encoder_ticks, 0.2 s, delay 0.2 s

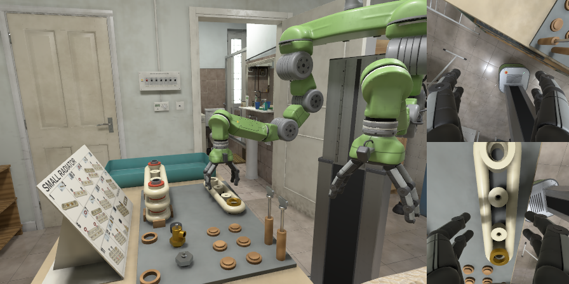R joints 17 -29 64 72 129 136 -48, 412 -295 80, 0 0 -100, -94 34 0, 96, tips 18 -56 147, 18 56 147, -18 56 147, -18 -56 147. L joints 8 -26 92 51 70 -160 152, 460 252 210, 0 0 -100, 0 -100 0, 126, tips 18 74 147, 18 -74 147, -18 -74 147, -18 74 147. Torso joints 836. Base. Camera 1043 424 458, -62 -75 -21, -77 64 -2
2238,1715,2774,2872,3516,3599,1504,96,18,-56,147,18,56,147,-18,56,147,-18,-56,147,2142,1750,3099,2626,2845,233,3775,126,18,74,147,18,-74,147,-18,-74,147,-18,74,147,836,0,0,2048

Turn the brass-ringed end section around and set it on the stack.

2235,1743,2681,2881,3577,3499,1572,82,18,-46,147,18,49,147,-18,49,147,-18,-48,147,2142,1750,3098,2626,2845,233,3775,126,18,74,147,18,-74,147,-18,-74,147,-18,74,147,836,0,0,2048
